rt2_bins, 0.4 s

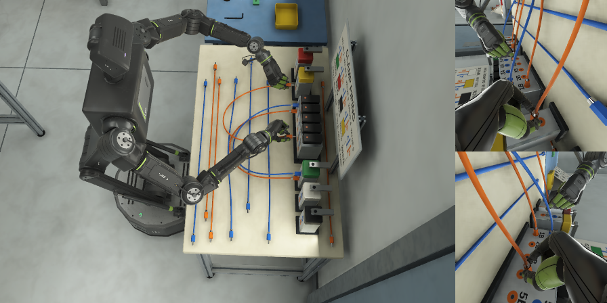R 642 -4 73, 79 0 -61, 0 100 0, 3, tips 14 34 124, 16 58 126, 7 45 62, -10 43 55, -22 41 51. L 642 248 73, 78 0 -62, 0 100 0, 3, tips 14 -33 124, 16 -57 126, 6 -45 63, -10 -43 56, -22 -42 51. Base. Camera 449 -786 1607, -3 42 -91, 100 4 -1

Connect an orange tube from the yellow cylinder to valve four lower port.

0 134 127 116 128 139 128 254 128 128 128 128 128 128 128 128 128 128 128 128 128 128 128 133 127 115 128 141 126 255 128 128 128 128 128 128 128 128 128 128 128 128 128 128 128 128 128 128
